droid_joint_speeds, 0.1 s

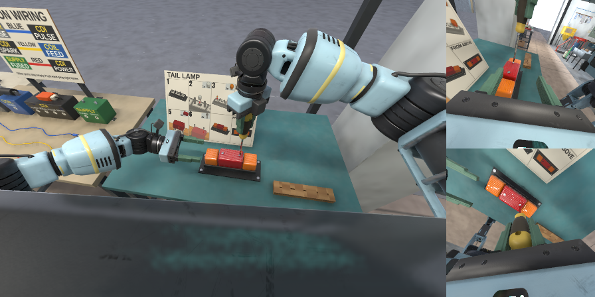R joints 95 18 -81 92 89 -98 32, 441 -39 253, 1 0 -100, 67 -74 0, 32. L joints 61 51 -82 92 -18 47 -108, 420 113 148, 0 -99 -16, -100 0 -1, 70. Torso joints 520. Base. Head 4 52. Camera 82 5 597, 62 4 -79, 6 -100 0

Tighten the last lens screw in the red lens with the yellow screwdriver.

[0.04, 0.05, -0.04, 0.07, 0.02, 0.09, -2.11, 0.79, 0.01, 0.01, 0.00, 0.02, -0.01, -0.01, 0.00, 0.37, -0.001, 0.000, 0.000, 0.00, 0.00, 0.00]
